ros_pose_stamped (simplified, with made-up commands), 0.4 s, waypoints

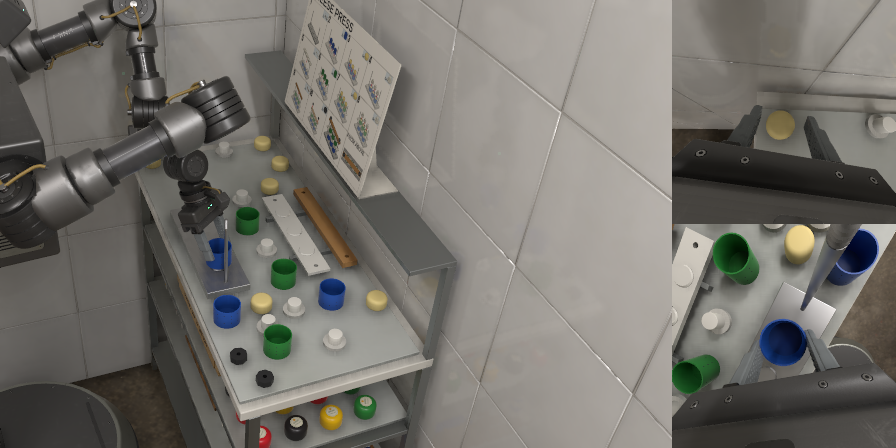R 465 -169 82, 22 -30 -93, -81 -58 0, 57. L 465 299 75, 17 66 -74, 97 -25 0, 60. Base. Camera -50 -1458 1219, 43 67 -60, 88 -47 9
right_pose: {position: {x: 0.4648, y: -0.1690, z: 0.0819}, orientation: {x: 0.873, y: -0.449, z: 0.170, w: 0.086}}
right_gripper: {position: 0.0568}
left_pose: {position: {x: 0.4650, y: 0.2988, z: 0.0746}, orientation: {x: -0.735, y: -0.572, z: -0.288, w: 0.223}}
left_gripper: {position: 0.0598}
base: {forward: 0.0000, left: 0.0000, turn_left: 0.000}

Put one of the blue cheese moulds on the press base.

right_pose: {position: {x: 0.4648, y: -0.1680, z: 0.0764}, orientation: {x: 0.873, y: -0.449, z: 0.170, w: 0.086}}
right_gripper: {position: 0.0529}
left_pose: {position: {x: 0.4649, y: 0.2987, z: 0.0746}, orientation: {x: -0.735, y: -0.572, z: -0.288, w: 0.223}}
